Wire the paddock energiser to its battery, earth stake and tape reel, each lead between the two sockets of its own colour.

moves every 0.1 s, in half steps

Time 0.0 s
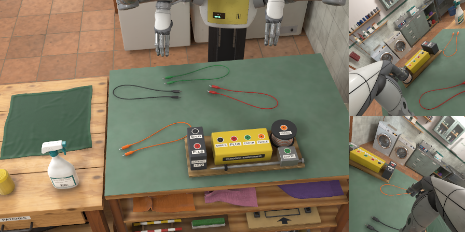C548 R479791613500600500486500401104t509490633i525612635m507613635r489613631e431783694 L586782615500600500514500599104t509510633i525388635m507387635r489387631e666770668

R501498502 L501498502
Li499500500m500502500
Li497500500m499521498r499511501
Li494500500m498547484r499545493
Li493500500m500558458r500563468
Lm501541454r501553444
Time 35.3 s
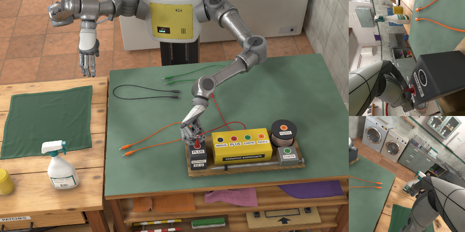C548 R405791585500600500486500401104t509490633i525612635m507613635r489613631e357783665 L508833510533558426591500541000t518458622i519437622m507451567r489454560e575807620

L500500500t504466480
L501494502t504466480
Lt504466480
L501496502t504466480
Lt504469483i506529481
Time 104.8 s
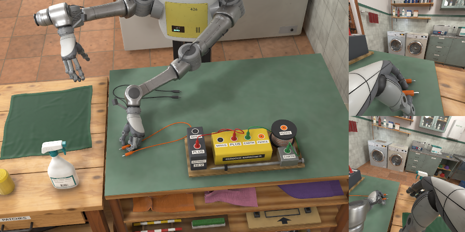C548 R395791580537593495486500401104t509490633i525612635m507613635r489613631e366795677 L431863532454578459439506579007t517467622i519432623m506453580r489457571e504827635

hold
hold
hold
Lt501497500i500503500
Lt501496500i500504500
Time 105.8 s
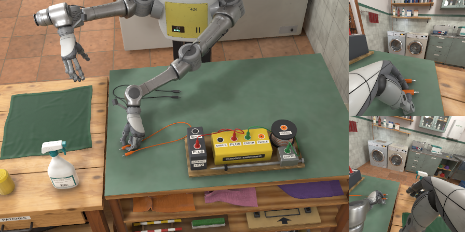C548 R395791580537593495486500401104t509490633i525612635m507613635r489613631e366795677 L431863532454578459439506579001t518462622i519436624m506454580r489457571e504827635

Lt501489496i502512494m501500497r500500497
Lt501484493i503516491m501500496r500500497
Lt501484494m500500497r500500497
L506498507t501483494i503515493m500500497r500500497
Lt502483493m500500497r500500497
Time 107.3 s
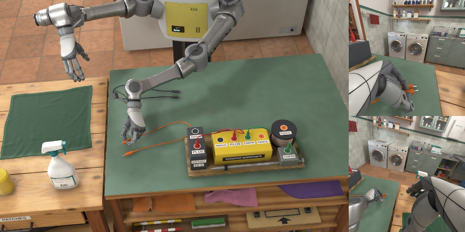C548 R395791580537593495486500401104t509490633i525612635m507613635r489613631e366795677 L433854534454578459439506579000t518460622i519439623m507451568r489453560e512823630

L531416539501502498500t503474487i505523486
L537408546497508492500t503474487
L540406554494516482500t503474487
L543410557492520477500t503474487e568454473
L545412558492524473500t503474486e566450478
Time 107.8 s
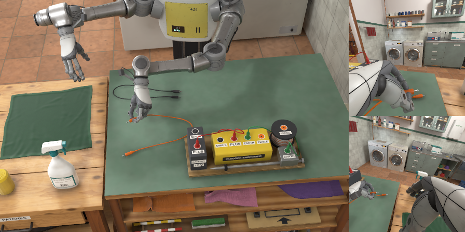C548 R395791580537593495486500401104t509490633i525612635m507613635r489613631e365795677 L443832547459582459449517584000t518460622i519439623m507451568r489453560e531814620

L549420554491526470500t503474486e566448483
L553426549491526470500t503474486e566448487
L558436542491526470500t503474486
L564444534491524470500t503474486
L569448527491526470500t503474486
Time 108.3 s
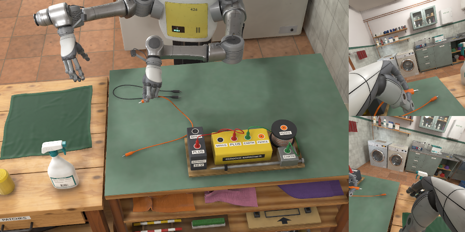C548 R395791580537593495486500401104t509490633i525612635m507613635r489613631e366795677 L457816557472587459475535590000t518460622i519439623m507451568r489453560e550802617

L574458521491526470500t503474486
L576464515490526472500t503474486e584468503
L576470511490524472500t503474486i505523486e577468507
L576474506488524471500t503474486e580474510
L575480504489526469500t502476488i504521488m500500499e579480514
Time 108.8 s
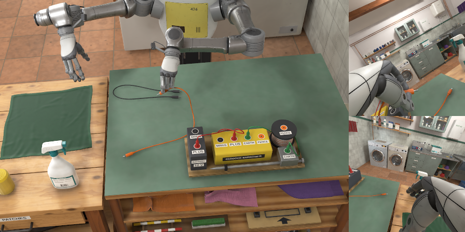C548 R395791580537593495486500401104t509490633i525612635m507613635r489613631e365795677 L477809560486588455506546588000t518460622i519439623m507451568r489453560e571794618

L575484502491526470500t502480490i504518491r499500499e582482518
L576486500490524472500t501485493i502513494e578484520
L577488498490524472500t501485493e577484524
L576492495490524472500t501488495i502510496
L577494494490524472500t501488495
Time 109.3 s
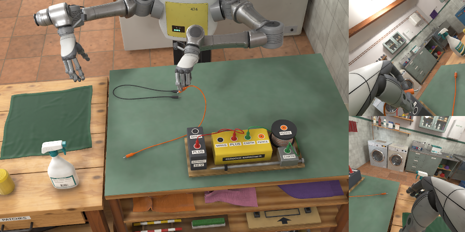C548 R395791580537593494486500401104t509490633i525612635m507613635r489613631e365795677 L496806559498586449537548579000t518460622i519438623m507451567r488453560e592789624

L577496492490524472500t501485493i502513494
L577498492490524472500t501488494i502511495
L578500490490526472500t501485493i502513494
L581500489490526472500t501482492i503516492r500500501e565490541
L581500489490524472500t502480490i504518490e562486544
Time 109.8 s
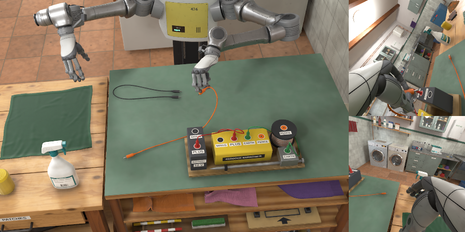C548 R395791580537593495486500401104t509490633i525612635m507613635r489613631e365795677 L514806556506581441563543565000t518460622i519438624m507451567r488453560e610788634

L584500488490524472500t502477488i504520488
L584502486490524472500t503475487i505522487
L588506483490524472500t503474486i505523486
L591508480490524472500t503474486
L595510477490524472500t503474486
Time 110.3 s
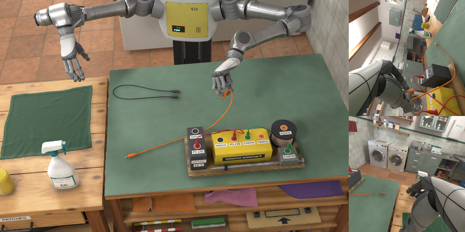C548 R395791580537593495486500401104t509490633i525612635m507613635r489613631e365795677 L539808550512571431586527543000t518460622i519439623m507451567r488453560e625785646

L599512473490524472500t503474486e537484546
L599518466489524474500t503474486
L599524462491522475500t503474486
L590536453493516480500t503474486
L577546442496508489500t503474486
